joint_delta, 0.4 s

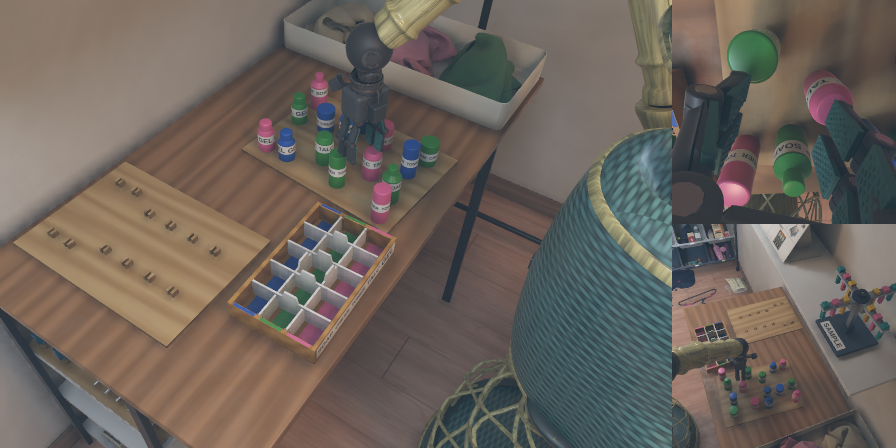R joints 150 7 30 115 -29 -44 58, 623 -21 925, 0 0 -100, -22 -98 0, 60. Torso joints 498. Camera 58 753 1726, 42 -53 -74, -76 -65 3

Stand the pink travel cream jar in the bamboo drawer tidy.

R497571442493458483430500
